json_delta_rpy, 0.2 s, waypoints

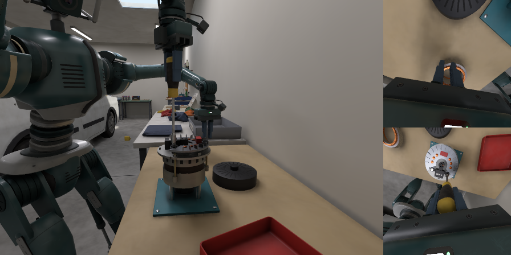R 419 -36 362, -2 1 -100, 76 -65 -2, 29. L 464 285 131, 0 0 -100, -78 -63 0, 15. Base. Camera 588 -521 327, -23 95 -19, 97 24 0

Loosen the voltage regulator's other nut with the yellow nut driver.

{"right": {"position": {"x": 0.1, "y": -0.5, "z": -0.2}, "rotation": {"roll": 0.0, "pitch": -0.1, "yaw": -27.9}, "grip": 0.00}, "left": {"position": {"x": 0.3, "y": 0.1, "z": -0.3}}}
